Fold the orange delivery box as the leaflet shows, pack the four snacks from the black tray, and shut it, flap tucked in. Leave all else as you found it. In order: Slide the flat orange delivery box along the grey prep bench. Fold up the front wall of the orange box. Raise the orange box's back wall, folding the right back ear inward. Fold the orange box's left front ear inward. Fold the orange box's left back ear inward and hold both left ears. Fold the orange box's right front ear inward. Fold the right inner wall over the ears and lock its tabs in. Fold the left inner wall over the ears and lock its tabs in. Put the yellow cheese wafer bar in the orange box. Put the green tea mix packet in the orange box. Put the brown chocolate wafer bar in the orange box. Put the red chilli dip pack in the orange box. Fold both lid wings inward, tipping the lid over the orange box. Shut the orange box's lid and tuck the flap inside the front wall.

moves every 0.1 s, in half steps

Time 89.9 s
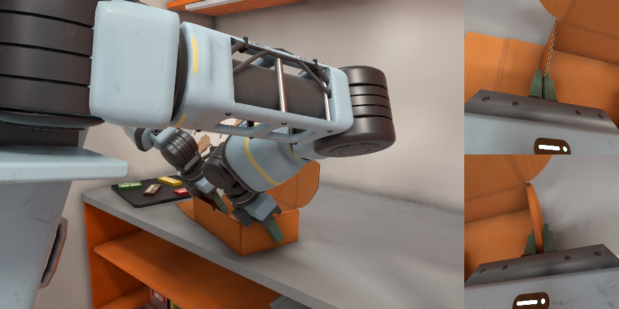C511 R524581437550582528549500413009e534506362 L494582486549582528550500413003e406495492

R519488519500478500500 L492492498501482497500
R523490526500474500500e508478490 L488492496502476499500
R523498528498472501500 L487498494503474501500
R523506528498474501500 L487506494500476500500e515506493
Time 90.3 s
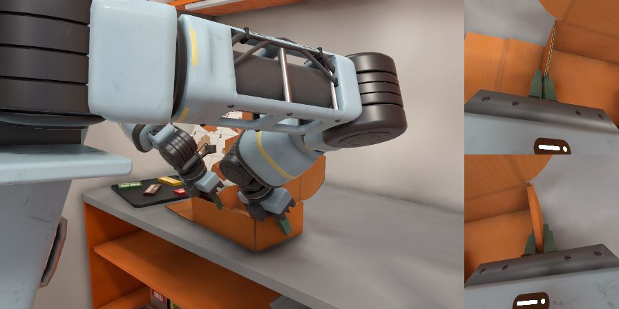C511 R530580442544582537565500424009e536503359 L491580485544582537565500424003e406497492

R518510524499478503500 L490510495503478501519
R509508514500486500500 L493508497503488501500
R502502503
hold
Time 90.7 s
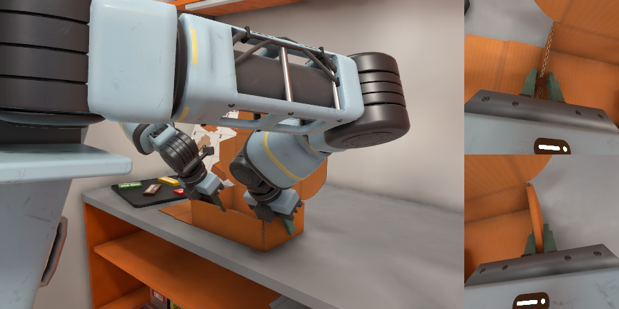C511 R532581445540582541571500429009e536503359 L490581484540582541571500430022e408498491

L498504501500500500500
R500502500
hold
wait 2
L497458499
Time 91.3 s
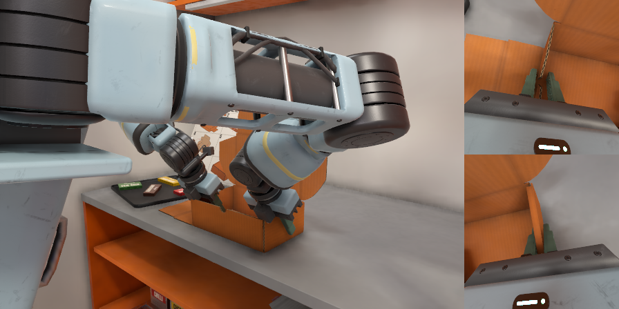C511 R532581445540582541571500429009e536503359 L490581484540582541571500430022e408498491

L490416499500500500493
R500500500500500500500 L478410514494506494500e442442520
L463430531485510491491
L452456547477514486500
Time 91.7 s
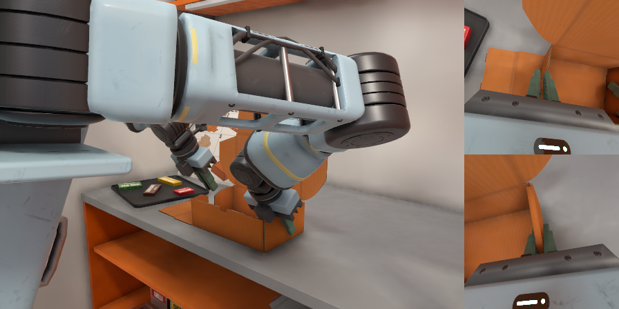C511 R532581445540582541571501429009e536503359 L485564487545582535568494427005e396487495

L445480556473516484495
R499500498 L440500562470512490500
L441512563467506497500
R500500500 L443520564466500502500e440514498
